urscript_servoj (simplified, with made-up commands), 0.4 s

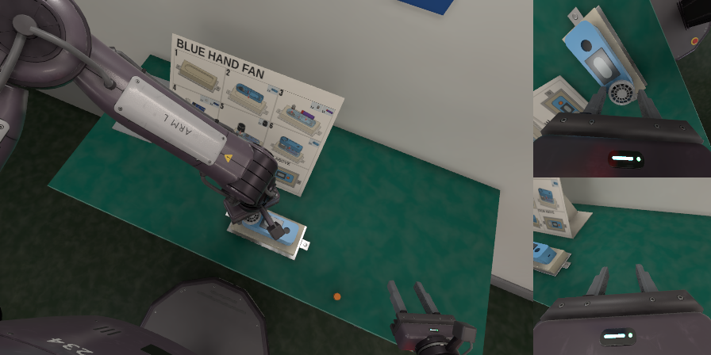R joints 51 110 -110 122 18 6 -113, 376 -397 118, 77 28 -57, 34 -94 -1, 49. L joints 109 -3 -132 99 -45 13 -121, 406 -22 85, 0 0 -100, -76 65 0, 57. Torso joints 732. Base. Camera 227 -87 776, 38 9 -92, 38 -92 6
right: servoj([0.8984, 1.9204, -1.9261, 2.1362, 0.3188, 0.1001, -1.9668])
right: rq_move(142)
left: servoj([1.9076, -0.0518, -2.3018, 1.7254, -0.7866, 0.2258, -2.1044])
left: rq_move(124)
set_torso([0.732])
set_base([0.000, 0.000, 0.0000])

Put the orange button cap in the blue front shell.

right: servoj([0.8573, 1.9093, -1.9441, 2.1776, 0.3158, 0.0815, -2.0391])
right: rq_move(186)
left: servoj([1.9642, 0.0013, -2.2631, 1.7749, -0.8082, 0.2687, -2.0848])
set_base([0.000, 0.000, -0.0001])
